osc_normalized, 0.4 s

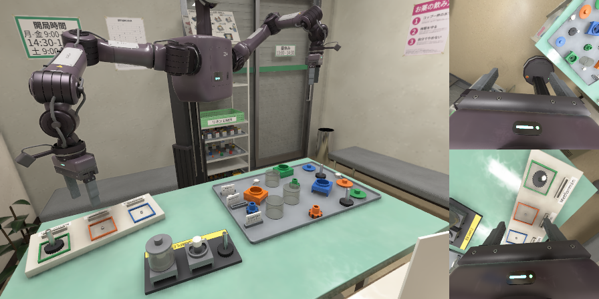R 104 -665 147, 0 0 -100, -100 -6 0, 82. L 483 285 377, 0 0 -100, 0 -100 0, 110. Base. Camera 698 -882 452, -51 79 -35, 85 53 -5

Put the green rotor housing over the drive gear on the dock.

[0.275, 0.512, -0.051, -0.011, -0.004, 0.211, -0.49, 0.000, 0.000, 0.000, 0.000, 0.000, 0.000, -1.00, 0.000, 0.000, 0.000]
